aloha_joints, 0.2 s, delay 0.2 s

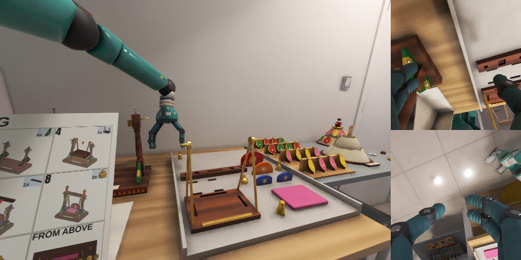R joints 5 146 -4 104 -35 70 55, 363 -407 327, 1 1 -100, -65 76 0, 29, tips 0 -24 145, 12 23 146, -12 23 147. L joints 99 82 -117 66 -47 79 -62, 439 499 127, -19 -24 -95, 63 -78 7, 104, tips 0 61 146, 12 -60 147, -12 -60 147. Torso joints 477. Base. Head 46 11. Camera 173 67 285, 68 70 -20, 72 -70 0
[1.727, 1.428, -2.043, 1.148, -0.814, 1.379, -1.084, 0.82, 0.000, 0.061, 0.146, 0.012, -0.060, 0.147, -0.012, -0.060, 0.147, 0.081, 2.552, -0.070, 1.813, -0.607, 1.228, 0.968, 0.23, 0.000, -0.024, 0.145, 0.012, 0.023, 0.146, -0.012, 0.023, 0.147, 0.477, 0.000, 0.000, 0.000, 0.799, 0.200]

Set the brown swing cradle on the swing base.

[1.747, 1.310, -1.976, 1.180, -0.893, 1.310, -1.195, 0.84, 0.000, 0.062, 0.145, 0.012, -0.061, 0.147, -0.012, -0.061, 0.147, 0.082, 2.552, -0.071, 1.813, -0.607, 1.228, 0.968, 0.24, 0.000, -0.024, 0.146, 0.012, 0.023, 0.146, -0.012, 0.023, 0.147, 0.477, 0.000, 0.000, 0.000, 0.796, 0.200]
